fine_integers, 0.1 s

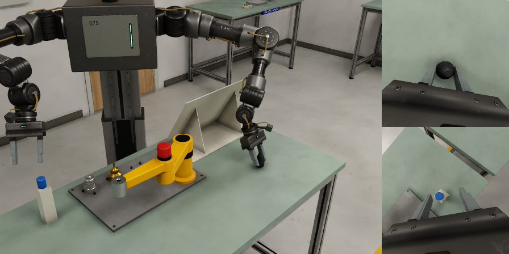R 619 -258 1123, 51 0 -86, 0 -100 0, 65. L 394 574 907, 32 28 -91, 66 -76 0, 41. Base. Camera 1728 135 1824, -87 10 -48, 12 99 0
61877,-25840,112294,-30304,-55,-8260,6519,39443,57373,90703,-27414,-10232,-6064,4083,0,0,0

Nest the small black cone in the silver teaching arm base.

61823,-25896,112326,-30296,-53,-8269,6519,39936,56369,93755,-27503,-10057,-6072,3036,3,0,-1
